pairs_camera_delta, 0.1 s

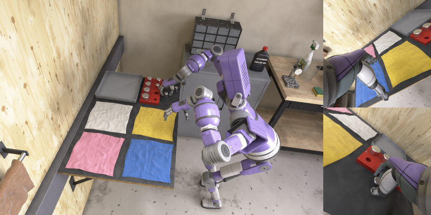R 34 -99 1633, -9 72 69, -99 -12 -1, 37, tips 15 21 124, 24 73 125, 6 73 125, -10 40 66. L 82 53 1243, -9 72 69, 99 12 0, 96, tips 15 12 123, 21 -106 124, 4 -106 125, -13 -107 122. Base. Camera 1980, 9 -72 -69

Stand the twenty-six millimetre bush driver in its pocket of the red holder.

R: position x=-1 y=+0 z=+1 grip=-9 thumb thumb_x=+0 thumb_y=+4 thumb_z=+0 index index_x=+0 index_y=-5 index_z=+0 middle middle_x=+0 middle_y=-5 middle_z=+0 ring ring_x=+0 ring_y=+1 ring_z=+0 | base forward=+0 left=+0 turn_left=+0.0
